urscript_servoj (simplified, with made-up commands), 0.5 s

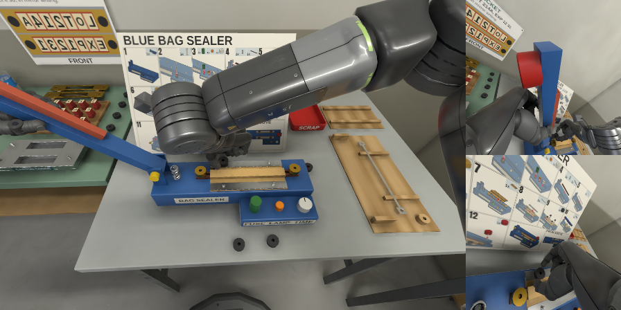R joints 127 8 -108 109 -96 94 -46, 455 -6 87, 1 1 -100, 81 -59 0, 17, tips 15 25 124, 15 70 125, 7 44 67, -10 42 59, -22 40 53. L joints 98 97 -83 117 164 -36 11, 432 270 242, -3 -99 -17, -100 3 0, 16, tips 15 -25 124, 15 -66 126, 6 -45 62, -10 -43 55, -22 -41 51. Torso joints 172. Base. Head -4 40. Camera 166 -3 446, 64 -6 -77, -7 -100 2
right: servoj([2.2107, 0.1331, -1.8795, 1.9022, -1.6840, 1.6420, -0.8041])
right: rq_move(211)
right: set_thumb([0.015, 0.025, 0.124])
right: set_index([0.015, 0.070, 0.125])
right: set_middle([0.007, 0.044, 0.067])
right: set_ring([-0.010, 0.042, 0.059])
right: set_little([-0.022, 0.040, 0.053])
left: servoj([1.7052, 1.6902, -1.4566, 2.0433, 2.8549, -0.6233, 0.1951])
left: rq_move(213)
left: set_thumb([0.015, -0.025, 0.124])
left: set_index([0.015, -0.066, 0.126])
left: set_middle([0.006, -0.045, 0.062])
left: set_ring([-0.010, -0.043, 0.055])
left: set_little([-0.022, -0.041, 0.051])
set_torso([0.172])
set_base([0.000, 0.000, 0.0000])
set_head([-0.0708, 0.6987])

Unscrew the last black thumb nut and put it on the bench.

right: servoj([2.0828, -0.0458, -1.8592, 1.3580, -1.1666, 1.9955, 0.0223])
right: rq_move(209)
right: set_middle([0.007, 0.044, 0.074])
right: set_ring([-0.010, 0.041, 0.064])
right: set_little([-0.021, 0.040, 0.058])
left: servoj([1.7084, 1.6921, -1.4467, 2.0474, 2.8460, -0.6246, 0.2109])
left: rq_move(252)
left: set_thumb([0.017, -0.040, 0.121])
left: set_index([0.017, -0.051, 0.122])
left: set_little([-0.021, -0.041, 0.051])
set_torso([0.170])
